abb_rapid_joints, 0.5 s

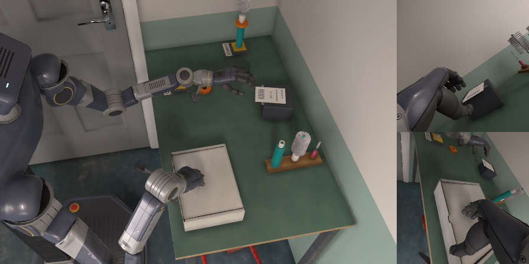R joints 29 51 -43 107 55 -103 -6, 460 -100 95, -3 -5 -100, 63 77 -5, 80, tips 15 -1 124, 20 94 126, 4 96 126, -13 94 122, -27 93 108. L joints 38 40 -33 68 84 -21 -60, 733 297 97, 80 -16 -57, -56 11 -82, 43, tips 15 -18 125, 21 -76 125, 4 -76 125, -13 -77 121, -27 -79 109. Torso joints 462. Base. Camera 450 -630 1163, 6 57 -82, 99 -11 0
T_ROB_R: MoveAbsJ [29.1,50.8,-42.6,106.9,54.6,-103.1,-6.4], vmax, fine, tool0;
T_ROB_R: g_MoveTo 80.5;
T_ROB_R: Set_thumb [14.6,-0.7,124.2];
T_ROB_R: Set_index [20.5,94.0,125.7];
T_ROB_R: Set_middle [4.1,95.5,125.6];
T_ROB_R: Set_ring [-12.5,94.2,122.1];
T_ROB_R: Set_little [-27.0,92.9,107.8];
T_ROB_L: MoveAbsJ [37.9,40.2,-33.0,67.6,83.8,-20.6,-60.2], vmax, fine, tool0;
T_ROB_L: g_MoveTo 43.3;
T_ROB_L: Set_thumb [15.2,-17.8,124.8];
T_ROB_L: Set_index [20.9,-76.1,125.4];
T_ROB_L: Set_middle [3.7,-76.0,125.0];
T_ROB_L: Set_ring [-12.8,-76.8,121.5];
T_ROB_L: Set_little [-27.1,-78.8,109.3];
Set_torso [461.7];
Set_base [0.0,0.0,0.0];

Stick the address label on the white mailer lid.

T_ROB_R: MoveAbsJ [38.1,60.6,-43.7,98.3,69.6,-102.6,-17.4], vmax, fine, tool0;
T_ROB_R: g_MoveTo 80.0;
T_ROB_R: Set_thumb [14.7,-0.9,124.2];
T_ROB_R: Set_index [20.5,94.0,125.8];
T_ROB_R: Set_middle [4.6,94.0,125.1];
T_ROB_R: Set_ring [-12.5,94.4,122.1];
T_ROB_R: Set_little [-27.8,95.6,107.3];
T_ROB_L: MoveAbsJ [32.6,43.4,-29.6,59.4,93.0,-19.4,-71.1], vmax, fine, tool0;
T_ROB_L: g_MoveTo 24.2;
T_ROB_L: Set_thumb [15.3,-26.6,124.3];
T_ROB_L: Set_index [20.9,-64.7,125.7];
T_ROB_L: Set_middle [3.7,-66.7,125.5];
T_ROB_L: Set_ring [-12.8,-66.6,121.5];
T_ROB_L: Set_little [-27.1,-69.1,109.3];
Set_torso [460.8];
Set_base [0.1,0.0,0.0];
